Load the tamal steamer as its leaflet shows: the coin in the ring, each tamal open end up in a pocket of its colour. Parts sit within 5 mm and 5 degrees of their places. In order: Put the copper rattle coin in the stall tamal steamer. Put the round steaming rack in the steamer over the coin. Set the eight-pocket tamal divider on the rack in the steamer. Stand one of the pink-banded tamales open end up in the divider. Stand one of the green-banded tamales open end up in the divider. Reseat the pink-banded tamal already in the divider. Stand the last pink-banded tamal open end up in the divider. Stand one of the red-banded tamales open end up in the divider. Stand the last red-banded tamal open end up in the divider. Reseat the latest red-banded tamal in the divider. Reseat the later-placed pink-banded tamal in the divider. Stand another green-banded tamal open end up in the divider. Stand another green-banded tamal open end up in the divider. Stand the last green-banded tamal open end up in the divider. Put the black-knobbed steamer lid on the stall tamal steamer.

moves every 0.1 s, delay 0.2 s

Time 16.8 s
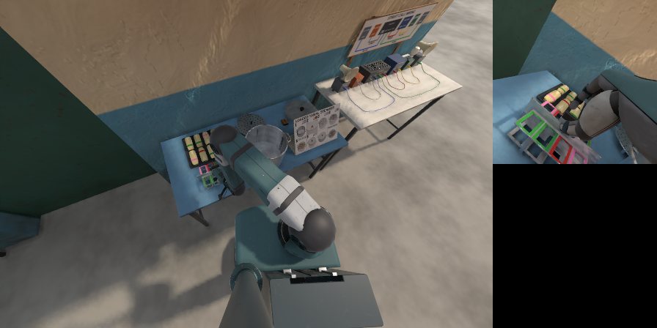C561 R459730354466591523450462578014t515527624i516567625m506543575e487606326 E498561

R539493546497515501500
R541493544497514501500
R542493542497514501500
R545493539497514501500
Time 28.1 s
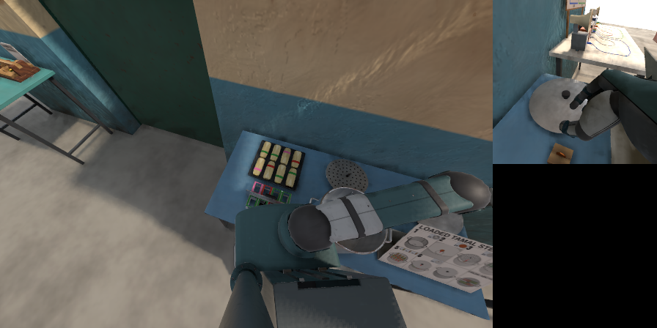C561 R729699311524583551591500458014t515527624i516567625m506543575e626597281 E498561

R500520500e500520500
R500520500e500520500
R500520500e500520500
R500519500e500519500
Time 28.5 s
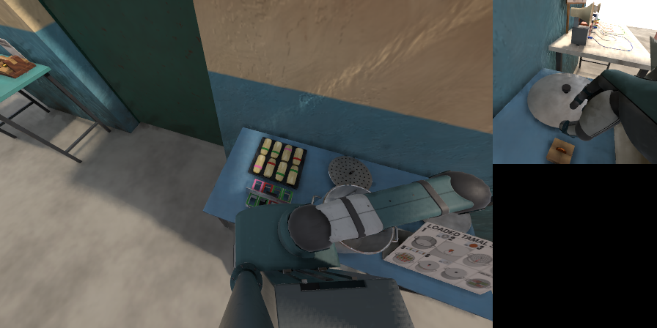C561 R729699311524583551591500458014t515526624i516567625m506543575e626597281 E497561

R500518500e500518500
R499518500e500518500
R500518500e500518500
R500517500e500517500
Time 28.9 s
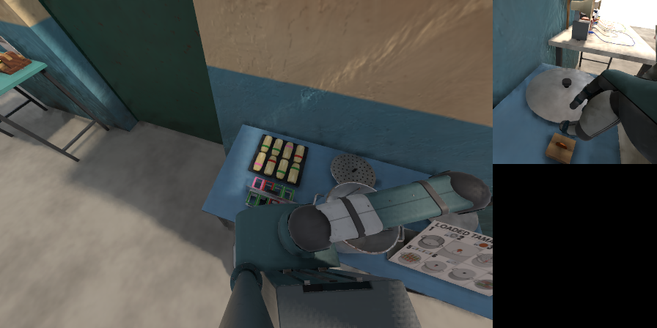C561 R729699311524583551591500458014t515526624i516567625m506543575e626597281 E497561

R500513500e499514500
R499509500e498510500
hold
hold
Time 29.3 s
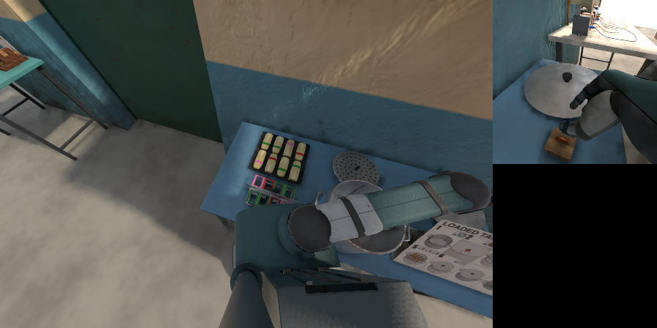C561 R729698311524583551591500458014t515526624i516567625m506543575e626596281 E497561

hold
R500501500
hold
R500502500
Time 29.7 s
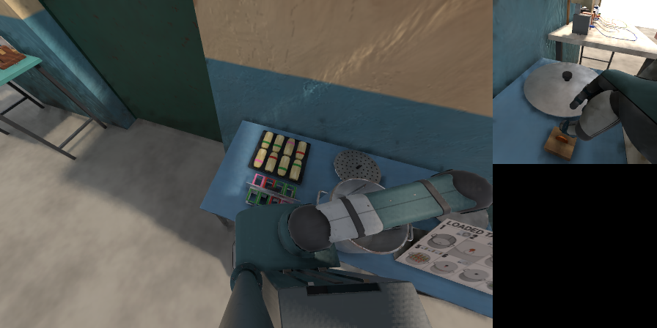C561 R729697311524583551591500458014t515526624i516567625m506543575e626595281 E498561

R500513501
R499524503499499500500
R499530503499498501500
R499529503499499501500
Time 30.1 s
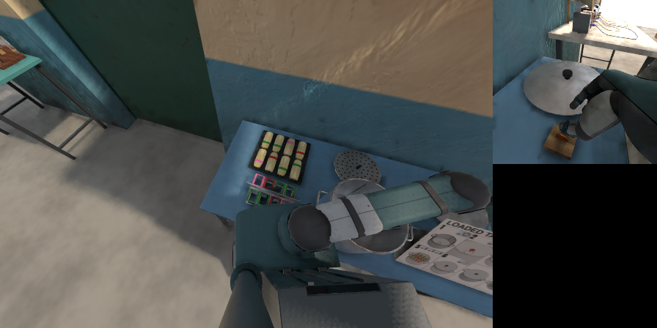C561 R729700312524583551591500458014t515526624i516567625m506543575e627597281 E498561

R499526501
R500522500
R500519500
R500517500
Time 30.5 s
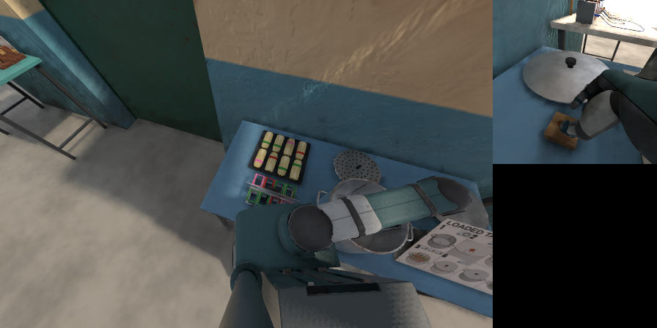C561 R729711313522584550591500459014t515526624i516567625m506543575e628607282 E498561

R500511500
hold
hold
hold
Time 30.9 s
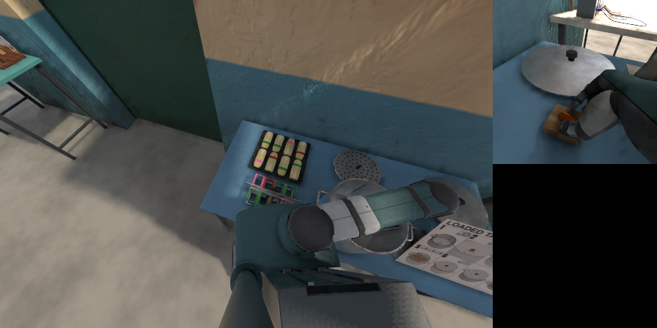C561 R729717313522584550591500459014t515526624i516567625m506543575e628613282 E498561

hold
Rt500504500i500497500
hold
Rt500504500i500496500
Rt500503500i500496500
Rt500503500i500496500
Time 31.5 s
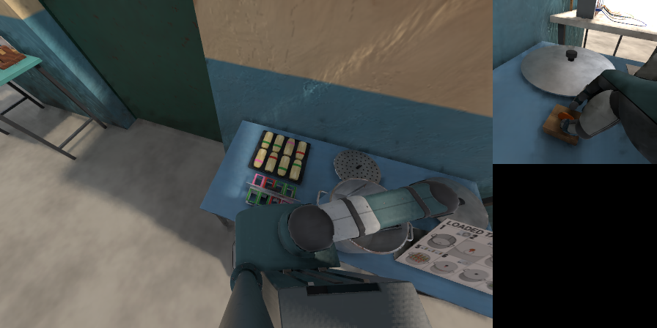C561 R729717313522583550591500459009t515530624i516565625m506543575e628613282 E498561

Rt500503500i500496500
Rt500503500i500496500
Rt500503500i500496500
Rt499503500i500496500
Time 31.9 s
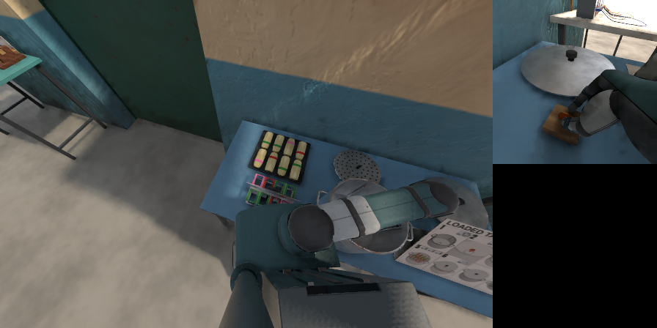C561 R729717313522583550591500459003t516533624i516560625m506543575e628613282 E498561

Rt499503500i500496500
Rt500504500i501495500
Rt500499500i500495500
Rt500502499i500498499m500500499
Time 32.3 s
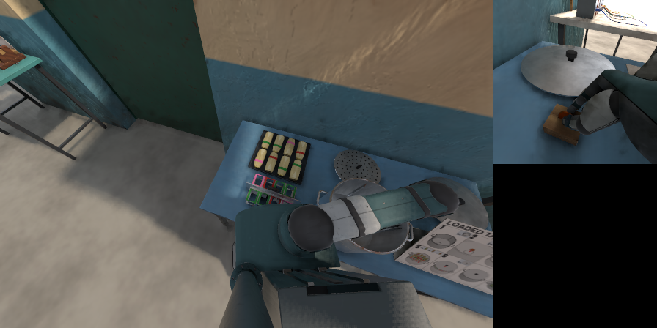C561 R729717313522583550591500459000t515537624i516555626m506543575e628613282 E498561

Rt501506498i501494497m500500498
Rt501512497i502490496m500500497
Rt501512497m500500497
Rt501513496m500500497
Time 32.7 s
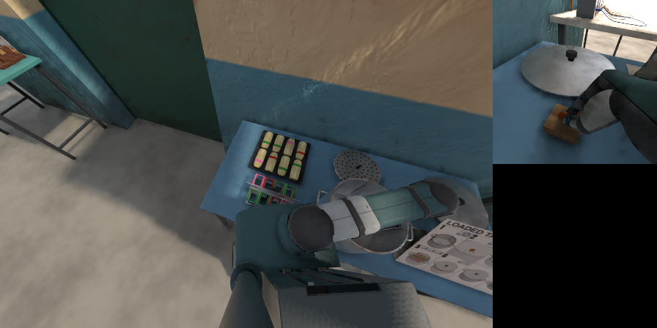C561 R729717313522583550591500459000t515537624i517551625m506543574e628613282 E498561

Rt501512496i501494497m500500497
Ri501494497m500500497
hold
Ri501494497m500500497
R500499500499499500500
R500494500i501494497m500500497
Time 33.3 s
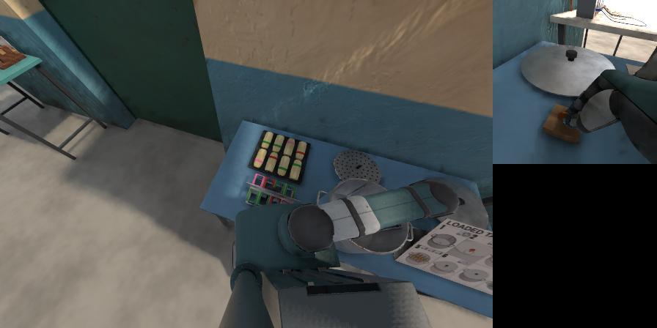C561 R729717313522583550591500459000t515537624i517549625m506544568e628613282 E498561

R500486500
R499476500t502512496m500501498
R499467500
R498455500
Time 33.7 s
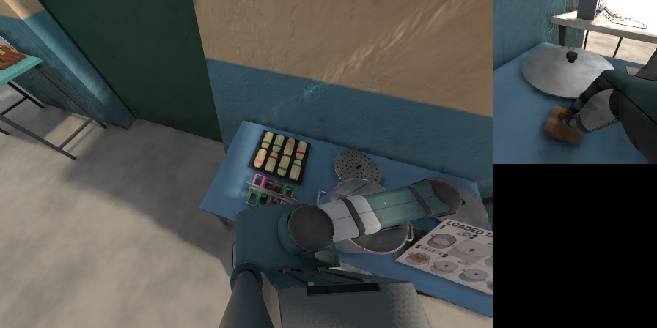C561 R729715313522584550592500460000t515537624i517549625m506544565e628611282 E497561

R496447500
R490444498499499502500
R482446496498499504500
R473450494497498506500
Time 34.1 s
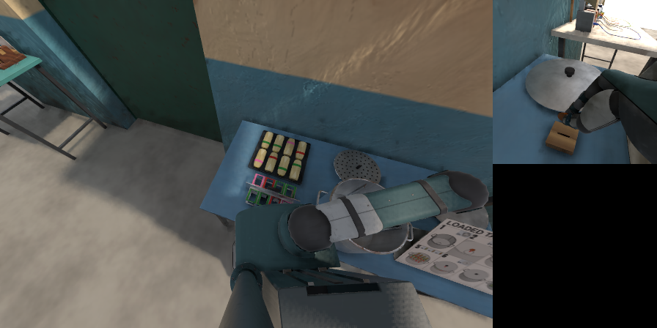C561 R728700313522584550592500460000t515537624i517549625m506545564e626595282 E497561

R465456492496498508500
R457465490495497510500
R452472489494496511500
R449480488494495511500
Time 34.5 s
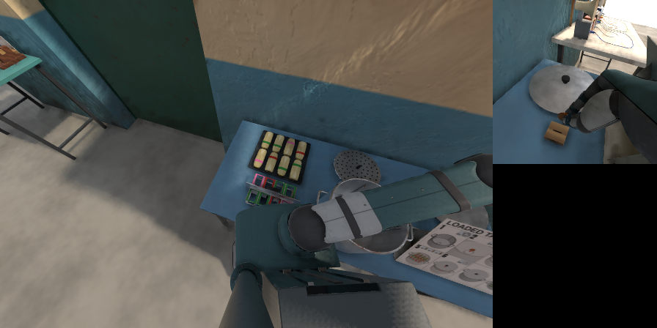C561 R719679310517586547592503461000t515538624i517549625m506545564e617573280 E497561

R447486487493495512500
R445492487493494512500
R445495487493493512500
R445496487493492512500
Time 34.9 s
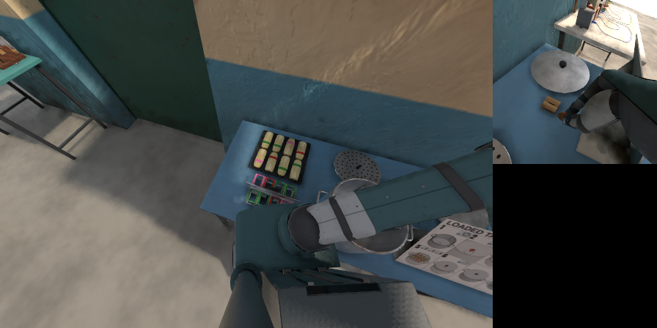C561 R696668304500592540593515466000t515538624i517549625m506545564e605556277 E497561

R446496487493490512500t503513496i501495498m500501499
R445496487492488511500
R446497488492487511500
R450497489492485510500
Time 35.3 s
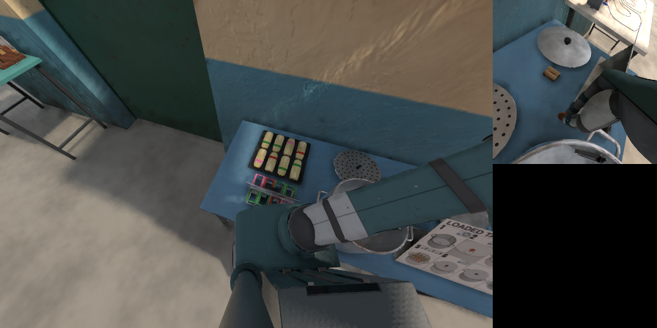C561 R673666298482594530593526474000t515538624i517549625m506545563e593547274 E497561

R454497490493483509500
R459497491493482508500
R464498493494482507500
R470499494495481506500
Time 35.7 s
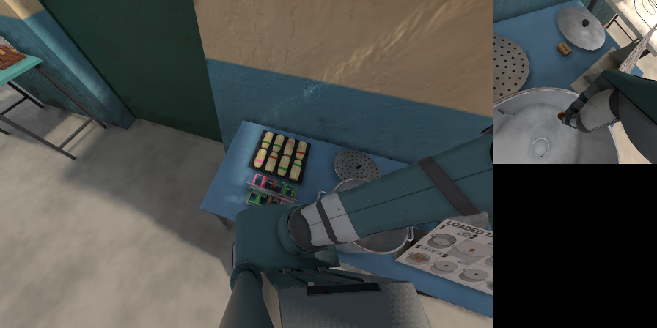C561 R651664292465593514593536491000t515538624i518550625m506546563e583540272 E498561

R475499495495482504500
R481499497496485503500
R486499498497489502500
R494499499499494501500
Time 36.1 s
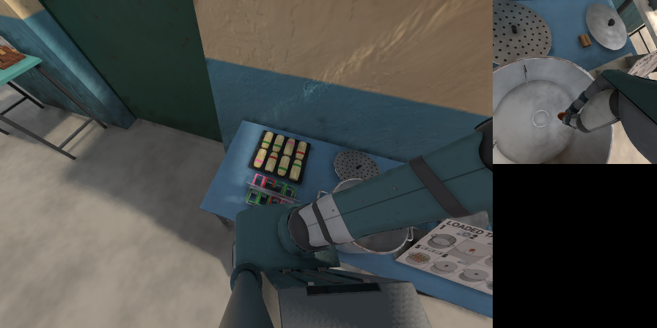C561 R637663289457590497590543512000t515538624i518550625m506546563e577538271 E498561

R498500500499498501500
hold
hold
R498514500500500500500
